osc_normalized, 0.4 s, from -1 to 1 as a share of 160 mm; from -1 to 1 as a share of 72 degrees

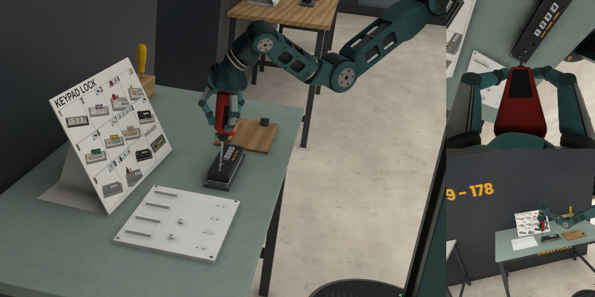R 547 334 183, 0 1 -100, -100 -5 0, 41, tips 0 -30 151, 26 15 151, -23 13 151. Base. Camera 276 1752 744, 17 -90 -40, -97 -22 9

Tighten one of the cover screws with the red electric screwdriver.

[0.002, 0.004, -0.002, 0.000, 0.000, 0.000, 0.65, 0.000, 0.000, 0.000, 0.000, 0.000, 0.000, 0.000, 0.000, 0.000, 0.000, 0.000, 0.000]
